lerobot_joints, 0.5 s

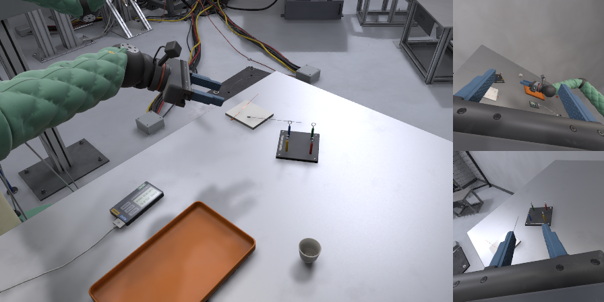R joints 90 67 -110 128 10 -60 -81, 762 -321 178, 89 -2 -45, -7 -99 -10, 47. L joints 37 40 -14 123 -84 54 4, 710 159 449, 36 -93 -7, -84 -36 40, 110. Torso joints 729. Camera 671 -1013 615, 11 74 -66, 98 -19 -5
{"right_j1.pos": 90.4, "right_j2.pos": 66.7, "right_j3.pos": -109.8, "right_j4.pos": 127.8, "right_j5.pos": 10.1, "right_j6.pos": -60.2, "right_j7.pos": -80.8, "right_grip.pos": 43, "left_j1.pos": 37.4, "left_j2.pos": 40.2, "left_j3.pos": -13.5, "left_j4.pos": 122.6, "left_j5.pos": -83.9, "left_j6.pos": 54.1, "left_j7.pos": 4.4, "left_grip.pos": 100, "t1.pos": 728.7}

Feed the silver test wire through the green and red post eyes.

{"right_j1.pos": 86.7, "right_j2.pos": 48.6, "right_j3.pos": -109.0, "right_j4.pos": 116.0, "right_j5.pos": 18.7, "right_j6.pos": -76.4, "right_j7.pos": -76.0, "right_grip.pos": 30, "left_j1.pos": 37.3, "left_j2.pos": 40.3, "left_j3.pos": -13.4, "left_j4.pos": 122.8, "left_j5.pos": -83.9, "left_j6.pos": 54.0, "left_j7.pos": 4.5, "left_grip.pos": 100, "t1.pos": 729.2}
